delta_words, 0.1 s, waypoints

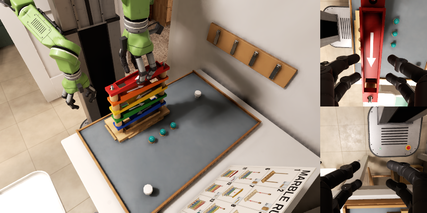R -292 635 557, -5 100 7, 79 0 62, 44, tips 18 -30 146, 18 30 147, -18 30 146, -18 -30 147. L -46 410 483, 0 100 0, 63 0 -78, 46, tips 18 31 147, 18 -31 146, -18 -31 146, -18 31 146. Base. Camera 1446, 4 76 65, 100 -6 0

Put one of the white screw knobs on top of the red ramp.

R right 1 down 1 near 1 tipaway 0 open 1t500500500i500500500m500500500r500500500 L right 40 up 10 near 10 ccw 7 close 5t500499500i500501500m500501500r500499500 B500500500
